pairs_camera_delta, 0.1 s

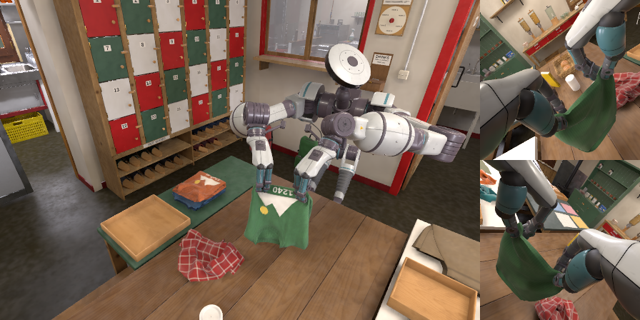R 78 88 939, -1 90 43, 2 43 -90, 2, tips 22 49 153, 30 72 155, 6 71 154. L 208 114 897, -7 89 45, 65 -30 70, 4, tips 21 -44 153, 31 -66 155, 5 -70 154. Base. Camera 902, 2 -86 -51

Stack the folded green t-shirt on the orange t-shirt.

R: position x=+0 y=-1 z=+0 rotation rx=-0.1 ry=+0.0 rz=-0.1 grip=-2 thumb thumb_x=+0 thumb_y=+17 thumb_z=-6 index index_x=-1 index_y=-11 index_z=-4 middle middle_x=+1 middle_y=-5 middle_z=-2 | L: position x=+0 y=-1 z=+0 rotation rx=-0.2 ry=+0.0 rz=-0.1 grip=-4 thumb thumb_x=+2 thumb_y=-18 thumb_z=-6 index index_x=-1 index_y=+14 index_z=-6 middle middle_x=+0 middle_y=+4 middle_z=-2 | base forward=+0 left=+0 turn_left=-6.2
